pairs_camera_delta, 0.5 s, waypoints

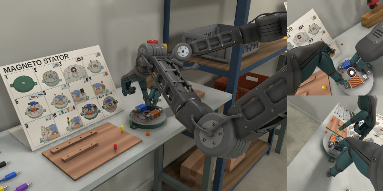R 74 39 1110, -2 91 41, -79 24 -57, 86, tips 15 -4 125, 24 97 125, 7 98 125, -10 40 66. L -29 9 1033, 5 88 47, 73 28 -62, 71, tips 15 12 123, 15 -105 124, 6 -44 75, -10 -40 67. Base. Camera 529, 1 -91 -41

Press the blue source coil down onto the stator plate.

R: position x=+0 y=-9 z=-5 rotation rx=+0.2 ry=+0.3 rz=-0.6 grip=+1 thumb thumb_x=+0 thumb_y=+0 thumb_z=+0 middle middle_x=+0 middle_y=+1 middle_z=+1 ring ring_x=+0 ring_y=+0 ring_z=+0 | L: position x=-1 y=+6 z=+1 rotation rx=+0.5 ry=+0.2 rz=-0.5 grip=-37 thumb thumb_x=+0 thumb_y=-25 thumb_z=+1 index index_x=+0 index_y=+26 index_z=+1 middle middle_x=+0 middle_y=+0 middle_z=+0 ring ring_x=+0 ring_y=-1 ring_z=-1 | base forward=+0 left=+0 turn_left=+0.0
